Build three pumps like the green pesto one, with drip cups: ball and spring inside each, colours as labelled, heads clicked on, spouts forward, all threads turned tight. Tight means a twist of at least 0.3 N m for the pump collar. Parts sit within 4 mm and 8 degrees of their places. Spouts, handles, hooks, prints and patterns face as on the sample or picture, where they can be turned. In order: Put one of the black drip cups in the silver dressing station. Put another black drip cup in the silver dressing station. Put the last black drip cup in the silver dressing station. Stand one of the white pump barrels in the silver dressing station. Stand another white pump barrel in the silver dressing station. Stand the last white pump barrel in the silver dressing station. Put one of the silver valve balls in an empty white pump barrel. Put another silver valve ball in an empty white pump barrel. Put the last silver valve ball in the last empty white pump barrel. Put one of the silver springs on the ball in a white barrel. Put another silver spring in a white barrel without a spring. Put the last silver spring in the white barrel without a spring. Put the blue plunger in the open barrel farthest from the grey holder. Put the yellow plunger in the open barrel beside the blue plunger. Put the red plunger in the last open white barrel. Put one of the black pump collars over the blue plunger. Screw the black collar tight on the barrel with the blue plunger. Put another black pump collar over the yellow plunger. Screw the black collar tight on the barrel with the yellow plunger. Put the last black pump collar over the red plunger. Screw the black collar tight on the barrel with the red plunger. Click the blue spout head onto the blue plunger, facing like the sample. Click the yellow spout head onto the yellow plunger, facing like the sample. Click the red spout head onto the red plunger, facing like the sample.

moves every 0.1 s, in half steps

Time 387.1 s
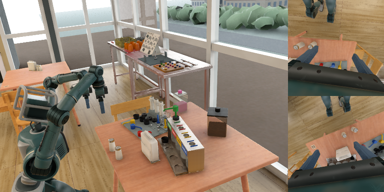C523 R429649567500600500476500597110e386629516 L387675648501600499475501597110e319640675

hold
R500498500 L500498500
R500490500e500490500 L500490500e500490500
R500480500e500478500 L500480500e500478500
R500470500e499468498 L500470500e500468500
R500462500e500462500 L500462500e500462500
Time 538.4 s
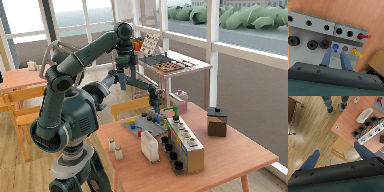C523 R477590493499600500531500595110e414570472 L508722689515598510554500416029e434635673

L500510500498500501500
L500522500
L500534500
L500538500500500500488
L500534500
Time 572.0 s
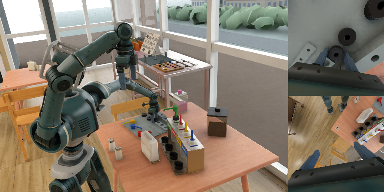C523 R477590493499600500531500595110e414570472 L502745700501600500546500589050e449646667

hold
L498500501500500500492
hold
L500500500
hold
L502500499500500500497
hold
L500500500
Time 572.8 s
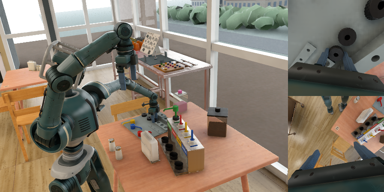C523 R477590493499600500531500595110e414570472 L502745700501600500546500589044e449646667

L500496500
L500484500
L500466500
L501436496500494500500
L504410493502488499500
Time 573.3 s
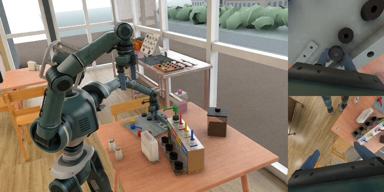C523 R477590493499600500531500595110e414570472 L502738699501600500545500589044e445643669

L507398483502480499500
L512398471500472500500
L516402457500468500500
L518406449501466502500
L521412439501466502500
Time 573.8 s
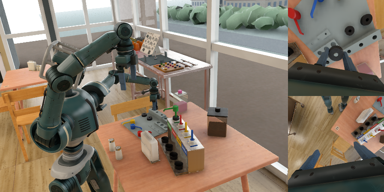C523 R477590493499600500531500595110e414570472 L505711690501600501521499598044e434636673

L524418434500466500500
L526426427498466501500
L527432423498466501500
L531438415500466500500
L530444413500464500500
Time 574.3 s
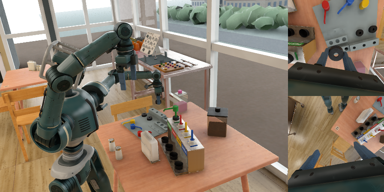C523 R477590493499600500531500595110e414570472 L512692671500600501490499600044e437636672

L531448411500464500500
L533452408500466500500
L534458406498466501500
L533462404498466501500
L533466404500466500500
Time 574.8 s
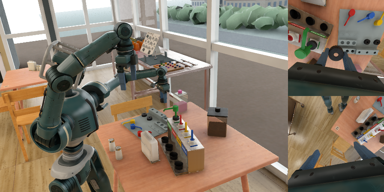C523 R477590493499600500531500595110e414570472 L520680646500600500460499592044e450639667

Re500500500 L535468402500466500500e564500464
L535472402499464498500
L535472402499464498500
L534478400500466500500
L536482399498466501500
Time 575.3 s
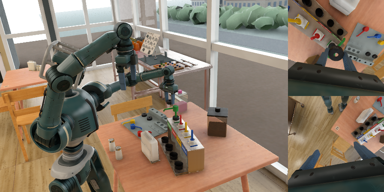C523 R477590493499600500531500595110e414570472 L530672620500600501434499575044e468639656

L536486399498466501500
L536488399499466498500
L536490397499466498500e553490427
L536494397499466498500e552490424
L536498397500466500500e548492416
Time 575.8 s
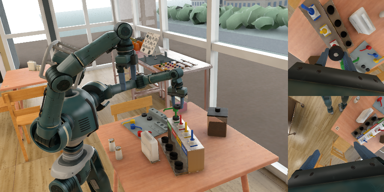C523 R477590493499600500531500595110e414569472 L539669593500600500414500551044e483637637

L536504399500466500500e544494411
L536508399499466498500e539494409
L536514399499466498500e529496410
L534524400499468498500
L532534407499474498500
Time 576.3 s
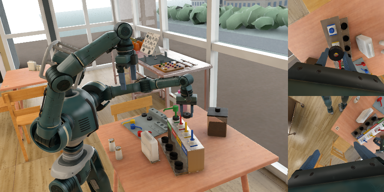C523 R477590493499600500531500595110e414569472 L549672566500600500402499522044e493636612

L525544425499482498500
L518546450
L509536476
L504520493498492501500
L502508499498454501500
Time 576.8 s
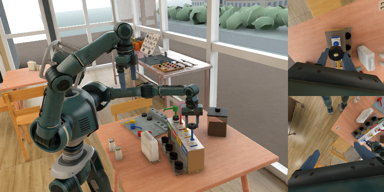C523 R477590493499600500531500595110e414570472 L553681555500600500401500511044e494639599

L500502500499416498500
L500500500499396498500e501502504
L501500502500398500500
L501498502500434500500
L500500500500474500500
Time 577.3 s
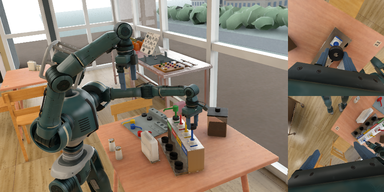C523 R477590493499600500531500595110e414570472 L553682555500600500420500440044e494640599

hold
hold
hold
L498510501500498500500
L497522503501496502500
L497532503
